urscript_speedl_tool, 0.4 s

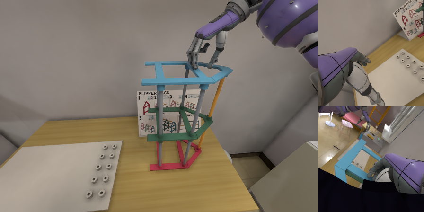R 144 108 381, -4 100 1, -100 -4 -3, 33, tips 15 23 124, 24 71 126, 6 71 126, -10 40 66. L -456 229 141, 0 100 0, 0 0 -100, 96, tips 15 12 123, 21 -106 124, 4 -106 125, -13 -107 122. Base. Head 0 36. Camera 594, 0 59 81, 100 0 0

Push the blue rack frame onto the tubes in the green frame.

speedl(in_tool([0.001, 0.001, -0.028, 0.00, 0.00, 0.00]), a=5) # right
rq_move(170) # right
set_thumb([0.000, 0.000, 0.000]) # right
set_index([0.001, -0.002, -0.002]) # right
set_middle([0.001, -0.003, -0.003]) # right
set_ring([0.000, 0.000, 0.000]) # right
speedl(in_tool([0.000, 0.001, 0.000, 0.00, 0.00, 0.00]), a=5) # left
rq_move(0) # left
set_thumb([0.000, 0.000, 0.000]) # left
set_index([0.000, 0.000, 0.000]) # left
set_middle([0.000, 0.000, 0.000]) # left
set_ring([0.000, 0.000, 0.000]) # left
set_base([0.000, 0.000, 0.000])
set_head([0.00, 0.00])
